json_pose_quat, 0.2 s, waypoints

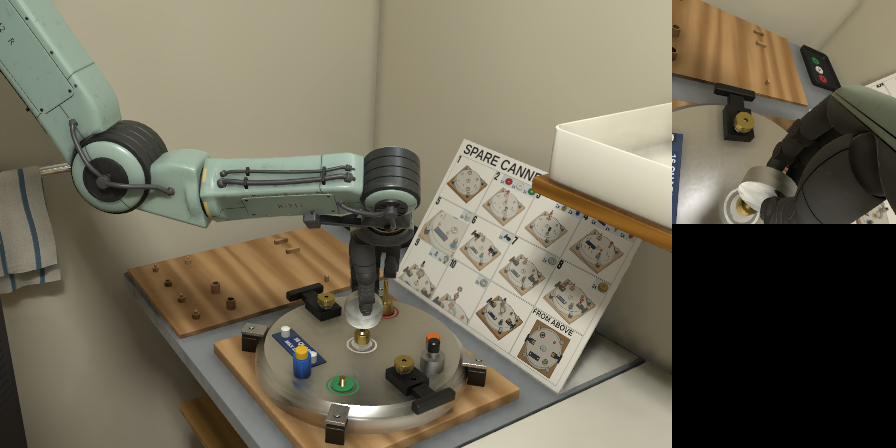R 208 -518 141, 0 0 -100, 99 13 0, 18, tips 19 35 149, 31 73 150, 8 71 151, -13 49 80. Base. Camera -766 -605 696, 90 13 -41, 15 -99 3
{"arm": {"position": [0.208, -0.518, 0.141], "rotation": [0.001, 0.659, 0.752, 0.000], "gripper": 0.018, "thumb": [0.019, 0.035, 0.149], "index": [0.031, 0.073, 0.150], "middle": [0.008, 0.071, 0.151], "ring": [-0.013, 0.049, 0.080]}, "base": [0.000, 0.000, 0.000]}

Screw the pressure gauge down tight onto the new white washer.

{"arm": {"position": [0.208, -0.517, 0.140], "rotation": [0.001, 0.771, 0.636, 0.000], "gripper": 0.001, "thumb": [0.020, 0.050, 0.145], "index": [0.030, 0.065, 0.147], "middle": [0.008, 0.065, 0.147], "ring": [-0.013, 0.049, 0.076]}}
